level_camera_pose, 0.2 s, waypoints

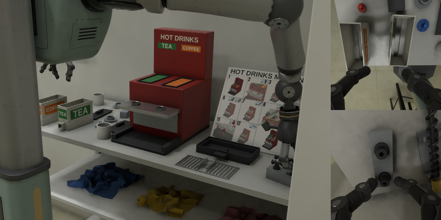R 388 517 1090, 12 99 -10, 69 -1 72, 25, tips 0 -22 145, 23 101 131, 0 21 147, -23 101 131. L -411 364 1586, 0 100 0, 80 0 -60, 49, tips 0 34 145, 23 -103 129, 0 -32 146, -23 -103 129. Base. Camera 576, 0 30 95, 100 -2 0
R597629523512599490569499572025t500500500i500500500m500500500r500500500 L397591647500600500580500440049t500500500i500500500m500500500r500500500 B500500500

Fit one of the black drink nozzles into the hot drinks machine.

R597629523512599490569499572019t500504500i500502498m500496500r500502498 L397591647500600500580500440050m500499500
